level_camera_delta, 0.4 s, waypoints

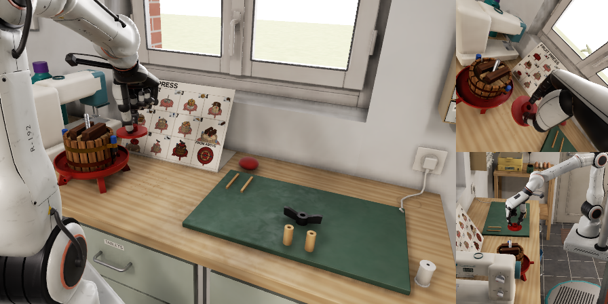R -265 352 931, 0 100 3, 0 -3 100, 13, tips 24 43 176, 21 90 178, 10 64 89, -15 61 79, -31 60 72. Base. Camera 582, 1 42 91, 100 -3 0

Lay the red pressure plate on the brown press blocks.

R375447564501500501487t502526491i505473491m500499500r500500500l501500500 B500500500
